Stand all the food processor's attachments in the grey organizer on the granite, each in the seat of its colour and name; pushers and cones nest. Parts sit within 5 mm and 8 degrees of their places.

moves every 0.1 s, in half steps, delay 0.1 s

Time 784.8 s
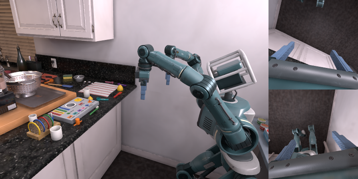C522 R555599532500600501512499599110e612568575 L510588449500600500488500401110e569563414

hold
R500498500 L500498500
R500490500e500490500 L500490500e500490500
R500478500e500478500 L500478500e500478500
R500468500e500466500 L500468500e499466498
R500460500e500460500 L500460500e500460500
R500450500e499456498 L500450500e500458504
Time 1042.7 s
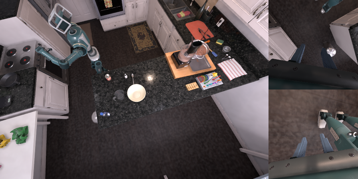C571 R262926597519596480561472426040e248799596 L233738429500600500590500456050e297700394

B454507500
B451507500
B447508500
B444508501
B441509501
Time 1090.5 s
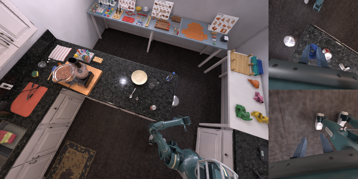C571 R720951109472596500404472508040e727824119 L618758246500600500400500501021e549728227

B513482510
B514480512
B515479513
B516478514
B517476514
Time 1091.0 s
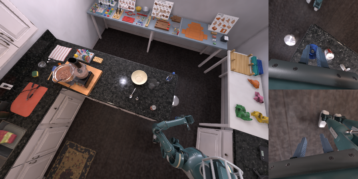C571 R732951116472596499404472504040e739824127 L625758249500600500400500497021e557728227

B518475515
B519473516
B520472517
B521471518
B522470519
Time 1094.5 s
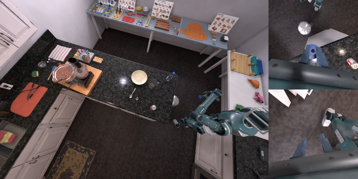C571 R869951258477596484418472451040e868824270 L706758312500600500418500443021e661728256

B525465522
B525466521
B524467520
B523468519
B522469518
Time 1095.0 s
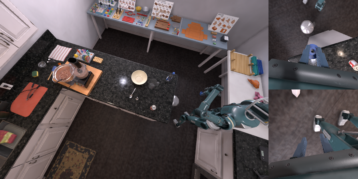C571 R880951283478596482422472444040e878824295 L713759323500600500423500437021e673728264

B521471518
B520472517
B519473516
B519474515
B518476515
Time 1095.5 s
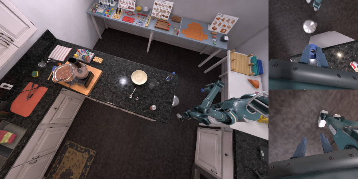C571 R888951303480596481425472440040e885824315 L719758333500600500427500432021e682728271

B516477514
B515479513
B514480512
B513482511
B511483510
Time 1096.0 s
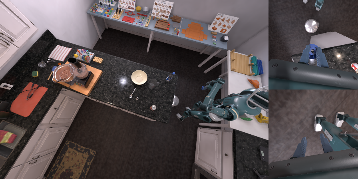C571 R893951320481596480429472436040e891824334 L723758341500600500430500428021e691728279

B510485509
B509487508
B508489507
B507490506
B506492505
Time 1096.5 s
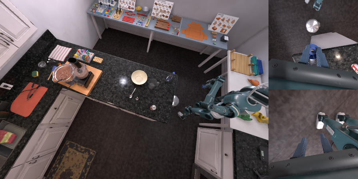C571 R895951330481596479430472434040e893824344 L725759346500600500432500426021e694728282

B505494503
B503496502
B501497501
hold
B501498502
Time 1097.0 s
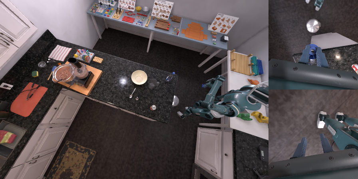C571 R896951332481596479431472433040e893824346 L726758347500600500433500426021e695728284

B503497504
B505494505
B506491507
B507489509
B509487511
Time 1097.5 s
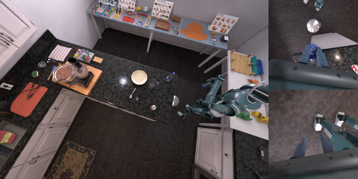C571 R897951337482596479432472432040e894824350 L726758349500600500434500425021e697728284

B510485512
B512482514
B513480516
B515478518
B516476520
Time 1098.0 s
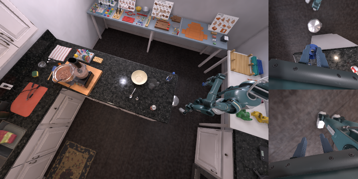C571 R899951350483596478436472429040e895824362 L728758353500600500438500421021e702728287

B517474522
B518473523
B520471524
B521469525
B522467527
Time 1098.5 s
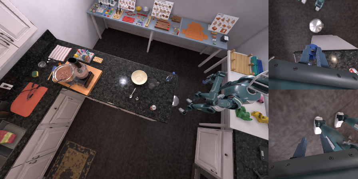C571 R901951372485596477442472424040e897824383 L731758361500600500445500417021e710728293

B523466528
B524465529
B525464530
B526463531
B527462532
